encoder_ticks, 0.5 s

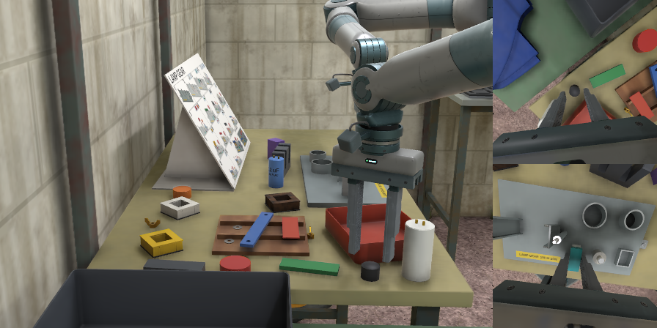R joints 86 36 -104 133 -102 80 -81, 409 -131 41, -3 0 -100, 0 -100 0, 26. L joints 102 65 -122 122 -96 70 -63, 481 369 50, 0 0 -100, 86 -50 0, 45. Torso joints 737. Base. Camera 645 1239 454, 4 -96 -29, -100 -4 0
3024,2455,860,3561,883,2954,1123,26,3214,2783,662,3433,951,2840,1328,45,737,0,0,2048

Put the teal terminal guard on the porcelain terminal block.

3019,2447,862,3551,887,2952,1131,17,3214,2783,662,3433,951,2840,1327,45,737,0,0,2048
